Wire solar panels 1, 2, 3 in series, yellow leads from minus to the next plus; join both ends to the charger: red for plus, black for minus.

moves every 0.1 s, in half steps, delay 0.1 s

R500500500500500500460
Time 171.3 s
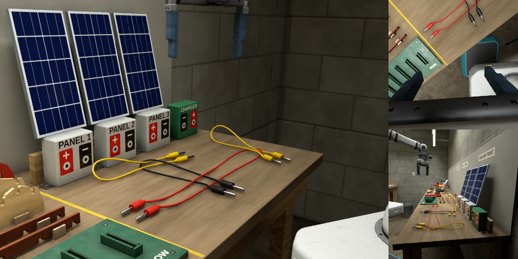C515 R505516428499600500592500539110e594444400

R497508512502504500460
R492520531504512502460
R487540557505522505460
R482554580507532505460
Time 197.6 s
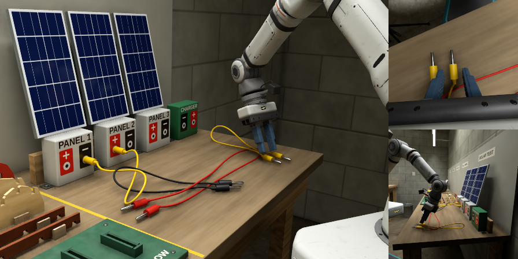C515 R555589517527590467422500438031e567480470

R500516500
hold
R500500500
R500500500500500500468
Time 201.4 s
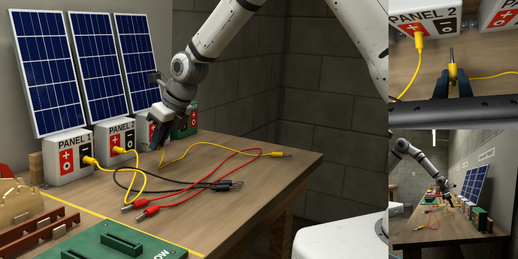C515 R476582502464590524556500583014e549468441

R489508505
hold
hold
hold
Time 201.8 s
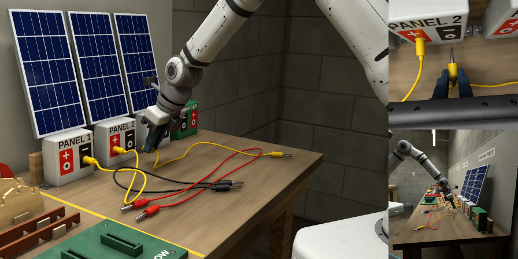C515 R474583503463590524555500583014e548469442

R489498509
R478498517502500500500
R475500519
R480500514
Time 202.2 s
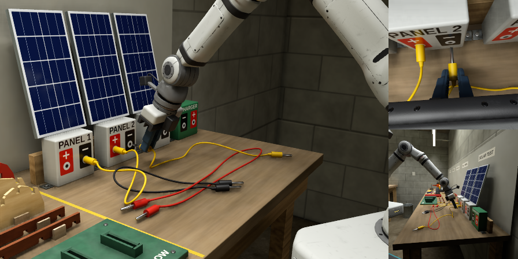C515 R471583505464590525555500583014e546471444

R483496510500500502500
R485498510
R489500509
R498500504
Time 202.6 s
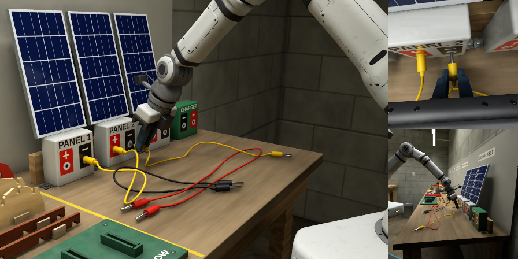C515 R468583507463590524555500583014e545473445

hold
hold
R491500507
R482500512
R478500517
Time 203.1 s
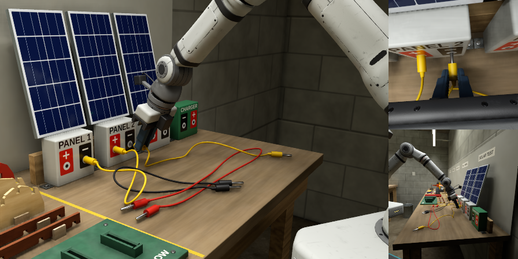C515 R467583507463590524555500583014e544474445

R478500517
R476500517
R471502521
R476500517
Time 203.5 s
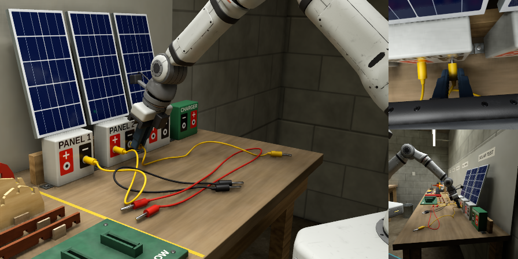C515 R464583510464590523555500583014e542476447

R478500515
hold
hold
R484500512
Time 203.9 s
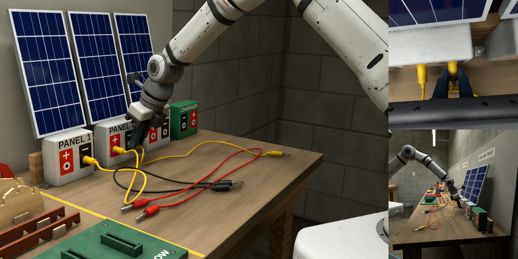C515 R464583510465591522555501583015e542477447

R491500507
R498500504
R500500502
hold
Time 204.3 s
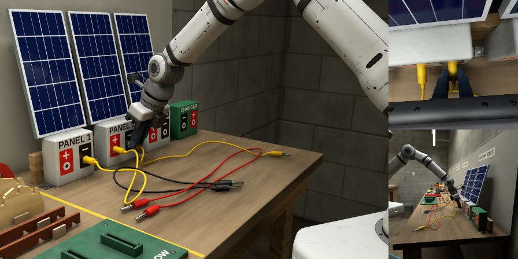C515 R464583510464590523555500584014e542476446

hold
R500498500502500502517
hold
hold
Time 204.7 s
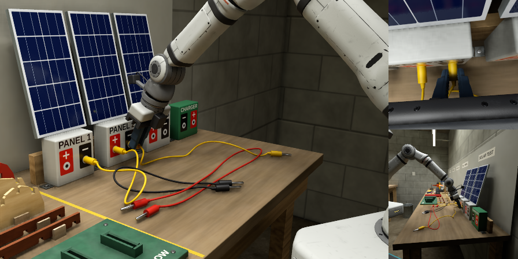C515 R464583510463590524555500584020e542475446

R502500500
hold
hold
hold
hold
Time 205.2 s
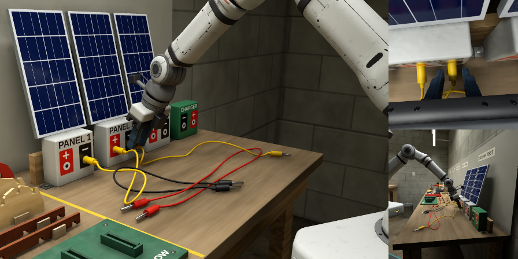C515 R464583510463589524555500584031e543475446

R511484491
R526466485500504498500
R552454486497518496500
R573458493493534491500
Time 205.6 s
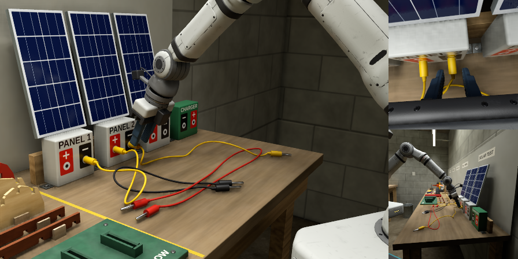C515 R468578508464590525557500582031e545472444

R590472507486554486500
R598486519482570484500
R602494525478580483500
R602496525476582485500
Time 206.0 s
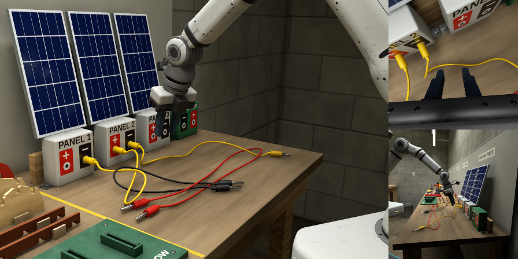C515 R488573510485596525588501547031e553465442

R602496523477584491500
R600500523480584495500
R600500523486584498500
R600500525492584499500
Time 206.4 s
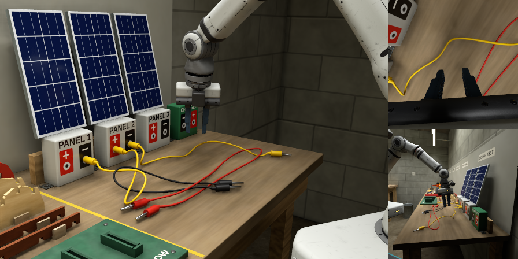C515 R509573515501599515599501489031e559465446

R600500525500584498500
R599500527505584495500
R599504527509584491500
R601506529514582488500
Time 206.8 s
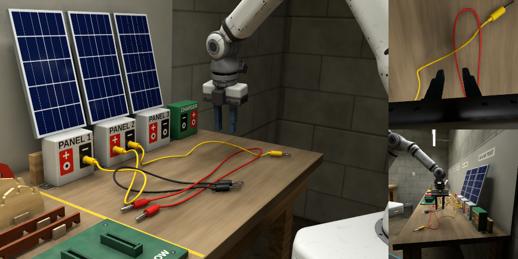C515 R530573520512598513576500435031e565463448

R602508525514580482500
R600506523513580477500
R598510523511580475500
R594514520509576475500
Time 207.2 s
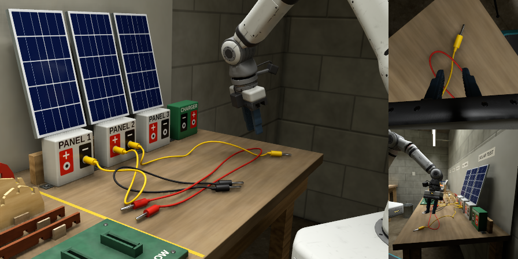C515 R551575525532594509528499404031e568465453

R569526513505556480500
R539536507502534488500
R516528502
R506510501500504498500
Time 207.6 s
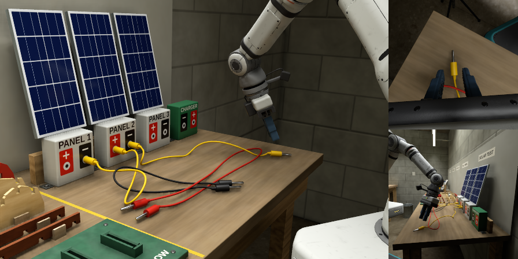C515 R561581527542591500500500400031e568471461

hold
hold
R500514498
R502528498
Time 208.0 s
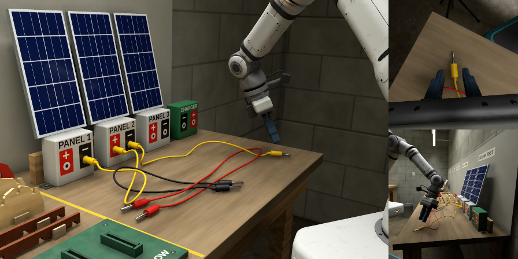C515 R561581527542591500500500400031e568471461

R502540498
R502542500
R500536498
R500530500
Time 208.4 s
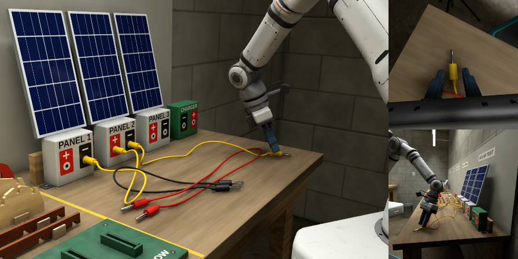C515 R561589527543590500500500400031e567474463

R500518500
R500506500
hold
R500498500500500500468
hold
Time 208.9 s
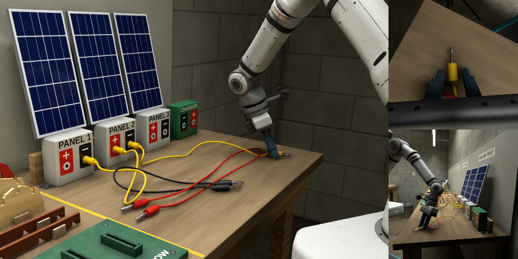C515 R561592527542591500500500400031e566476465

R500500500
hold
hold
hold
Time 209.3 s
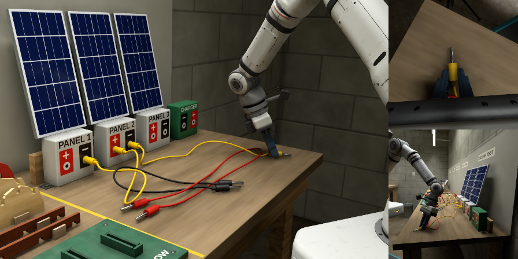C515 R561592527543591500500500400015e566476465

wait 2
R500478498500496502500
R505456493499488504500
R513444479498464512500
R520452466495438520500
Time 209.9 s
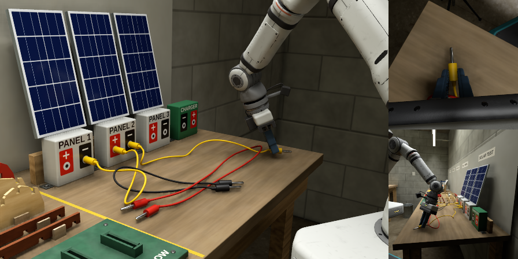C515 R562587526541591502506500400014e569470460

R524464457493424523500
R524476453491420523500
R518482454487418521500
R510484457486418516500
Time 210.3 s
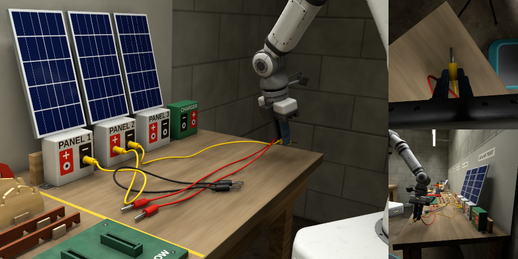C515 R566580517521597515557500418014e580457446

R490486465487416510500
R469490472491414505500
R444492483498414502500
R420494492502414500500
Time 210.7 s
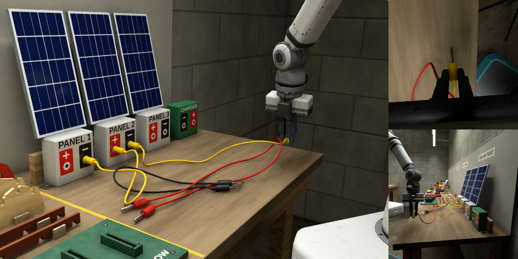C515 R563577510506599515593500464014e582453439

R399496503508418499500
R386500512514422500500
R379502517518430504500
R376502521519436506500
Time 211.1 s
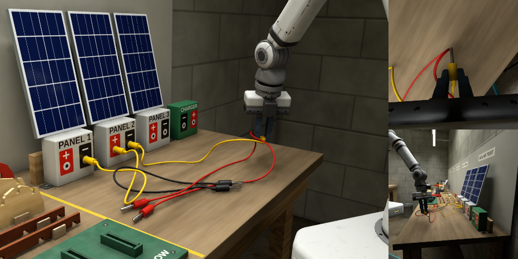C515 R542577511496597523598500520014e575455440

R374502522519440510500
R372504522517440512500
R374504522516442514500
R374504522516444514500
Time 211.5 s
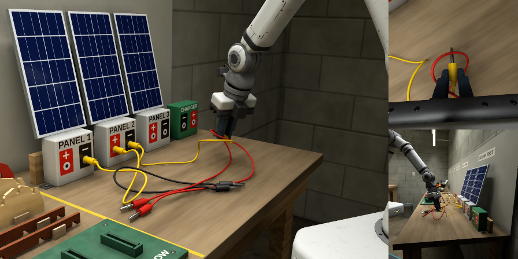C515 R516577516478593529580500559014e566460444

R382508521512450514500
R394516523509460511500
R420522526505476509500
R447524523503488506500
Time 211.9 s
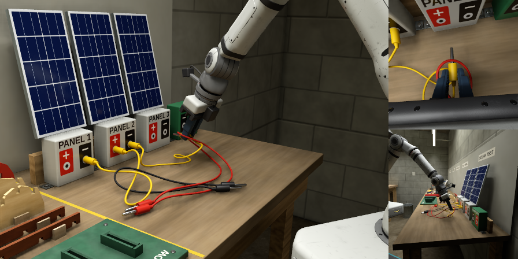C515 R493580521462589527557500582014e558468450

R474516515
R491506507
hold
hold
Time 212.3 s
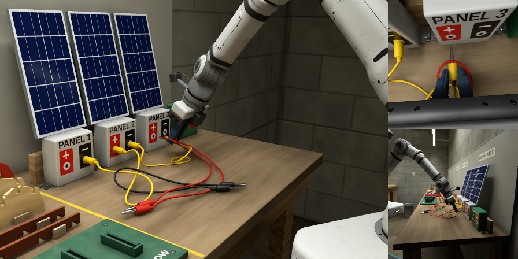C515 R488583523459587526555500584014e555471452

R489498507
R478498515
R474498517
R480500514
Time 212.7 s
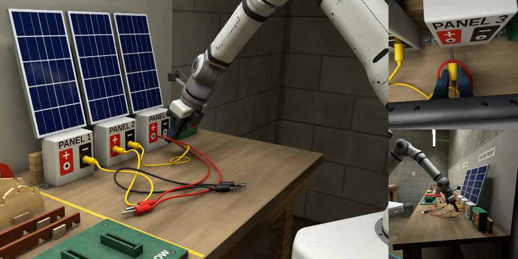C515 R485583525459588526555500583014e554473454

R485498510
R485500510
R489498509
R496498503
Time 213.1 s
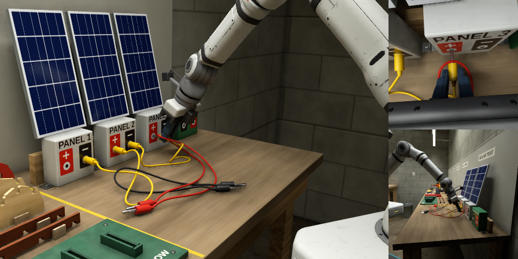C515 R482583528460588526555500583014e552475455

hold
hold
R493498507
R484498512
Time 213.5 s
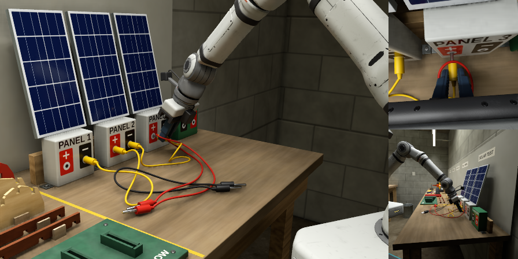C515 R482583528460588526555500584014e552475455

R478498515
R476498517
R476498517
R471498519
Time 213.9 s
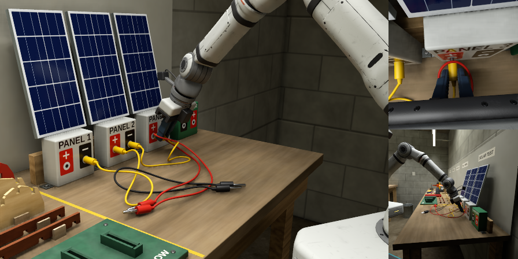C515 R479583529461588525555501584015e550477456

R471498519
R474498517
hold
hold
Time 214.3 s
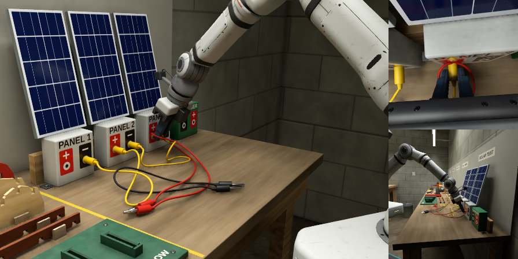C515 R478583530461589525555501583015e549479457

R485496510
R491498507
R496496503
R500496500
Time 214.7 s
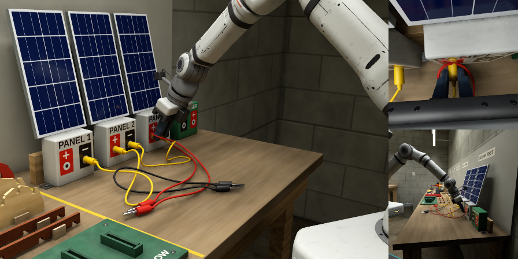C515 R478583530461588525555501584015e550478457

R500496500
hold
hold
R509496495
R517496490
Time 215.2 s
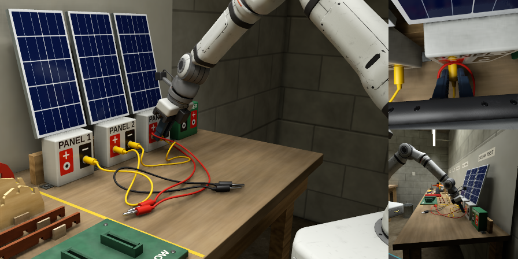C515 R478583530460588526555500583014e550477456

R529496481
R539496475
R546494474495502493500
R539494479492500487500
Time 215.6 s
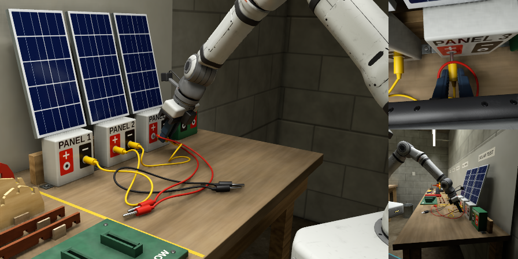C515 R484582526460588526555500583015e553473454

R533500482483500474500
R533498482478500465500
R534496484475500461500
R536494486475500461500
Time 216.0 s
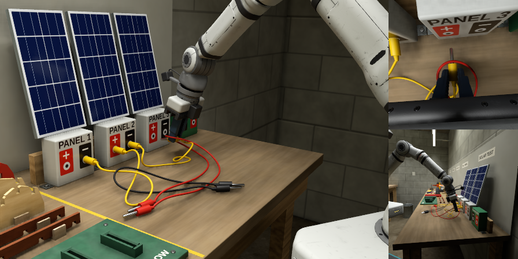C515 R491582523480597513555500583014e552474454

R532494488478500465500
R523494491483500474500
R513498494490500485500
hold
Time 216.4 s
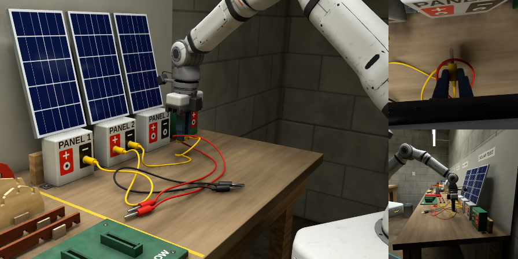C515 R496581521499600501556500583014e549479457

hold
R500498498500500500500
hold
R500502500
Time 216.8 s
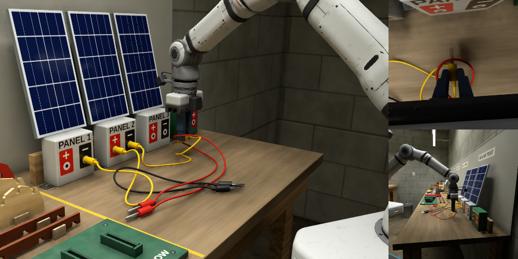C515 R496581521500600500556500583014e549479457

R504512499503496506500
R508524499507492511500
R521528497508488513500
R531524494508484513500
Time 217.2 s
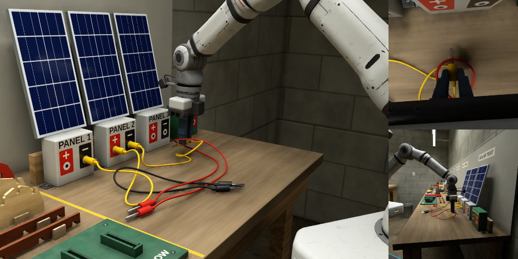C515 R498585520494600504551500586014e551477457

R541514491504480513500
R546506490503478508500
R544504489503480506500
R538502489501482504500
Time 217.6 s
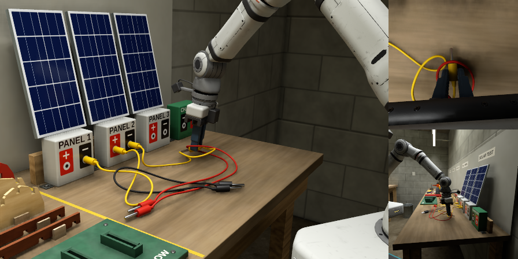C515 R506587519487599505540500592014e556473456

R523500493500488502500
hold
hold
hold
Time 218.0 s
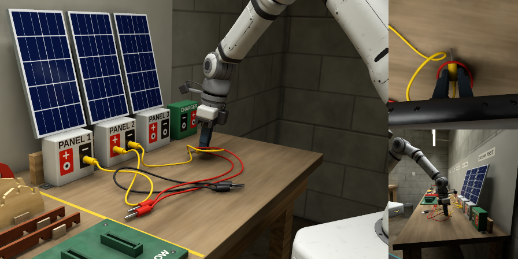C515 R509587518485599505533500594014e559471455

hold
R500498500497500492500
R498496500494500481500
R494494501492500471500
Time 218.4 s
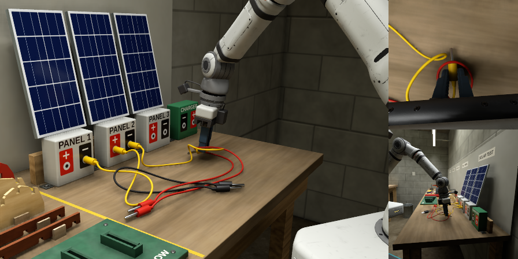C515 R509587518491600503533500594014e557472456

R490494503488502464500
R483490506486502464500
R477490509486504466500
R475490509490504470500
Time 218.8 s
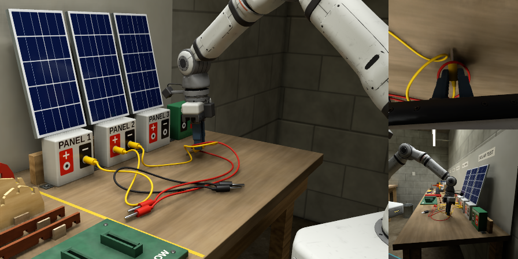C515 R506585519515599494535501594014e548482459

R479492507493504477500
R488494502496502487500
R496498499
hold
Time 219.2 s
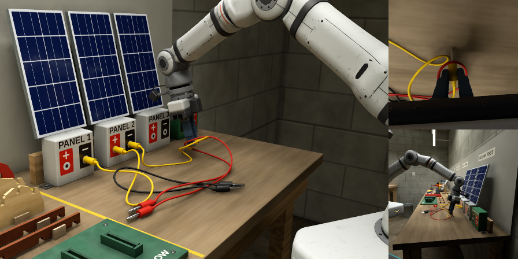C515 R503584520526596489537500593014e543489462

hold
hold
R496498501503502508500
R492496501508506517500
